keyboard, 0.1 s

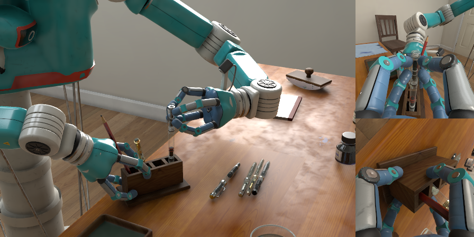R -98 515 797, 65 68 34, 75 -52 -41, 48, tips 0 -31 123, 30 0 122, 0 31 123, -30 0 122. L -15 401 840, -88 -7 -47, -27 -74 62, 17, tips 0 15 122, 13 0 122, 0 -15 122, -15 0 123. Camera 555, -1 44 90, 100 2 0

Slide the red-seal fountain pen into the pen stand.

R> x15 ring 0 0 -1 L> a1 f2 w1 x15
